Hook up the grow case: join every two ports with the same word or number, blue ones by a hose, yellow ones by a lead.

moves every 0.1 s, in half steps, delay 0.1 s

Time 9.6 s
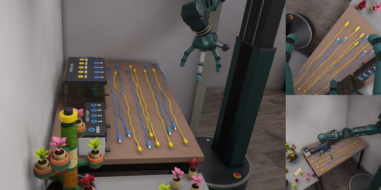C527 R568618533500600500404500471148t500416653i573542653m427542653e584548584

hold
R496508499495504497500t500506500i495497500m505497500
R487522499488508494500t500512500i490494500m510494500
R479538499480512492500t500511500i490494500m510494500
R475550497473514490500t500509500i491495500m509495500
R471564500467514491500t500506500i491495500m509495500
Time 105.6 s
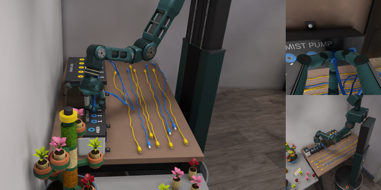C527 R463673544509598518537480591007t500488652i511506652m490506652e514620592

Rt500506497i492495496m508495496
Rt500500499i499500500m501500500
Rt500499500i501500500m499500500
Rt500499499i501501499
Rt500499499i501501499m499501499
Rt500495499i505503499m495503499
Rt500492500i506504500m492505499
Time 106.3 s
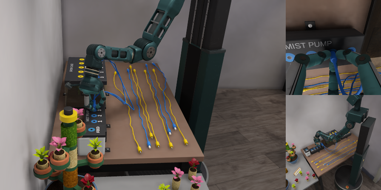C527 R463673544509598518537480591013t500485652i513508652m488507652e514620592

Rt500494501m494504500
hold
R500496498t500497501i504502500m497502501
R499484496t500492500i508504500m492504501
R496468493t500486500i512507500m488507500
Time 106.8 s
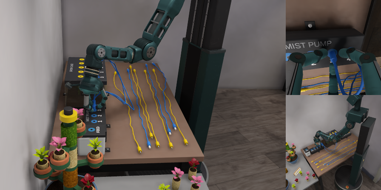C527 R463673544510598518537480591028t500477652i520511652m481511652e514620592

R492448481t500486500i512507500m487507500
R487428470
R483410459
R484408454
R495436460495490503500
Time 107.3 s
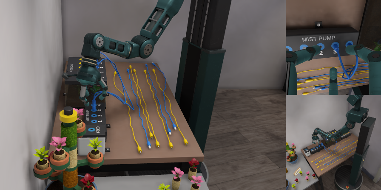C527 R460658538509598518537480591060t500461653i533519652m466519652e509615586

R511470469490480508500
R522494479488472511500
R524500480486468511500t500503500i498499500m502499500
R522504481486466511500t500509500i493496500m507496500
R522506481486466511500t500512500i490494500m510494500
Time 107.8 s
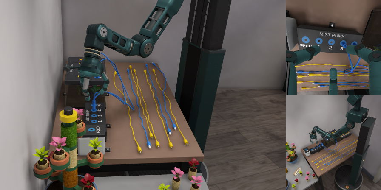C527 R462649530500599510521490597061t500461653i533519652m466520652e510614584

R524506480486466511500t500512500i490494500m510494500
R526506480486466511500t500505500i491495500m509495500
R529508481486468511500t500505500i496498500m504497500
R531510481486466511500t500502500m501499500
R530512479486466511500t500509497i491495496m509495496
